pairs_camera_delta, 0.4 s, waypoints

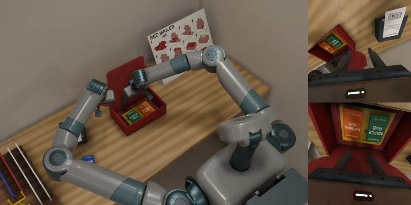R -121 -21 1749, -24 34 91, -80 46 -38, 68. L -248 23 1576, -7 29 95, -98 17 -12, 68. Base. Camera 1413, 0 -64 -77

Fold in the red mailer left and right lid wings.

R: position x=+69 y=-54 z=-38 rotation rx=+0.9 ry=-6.1 rz=-6.2 | L: position x=-20 y=-39 z=+24 rotation rx=+2.3 ry=+1.7 rz=+4.1 | base forward=+0 left=+0 turn_left=+0.0
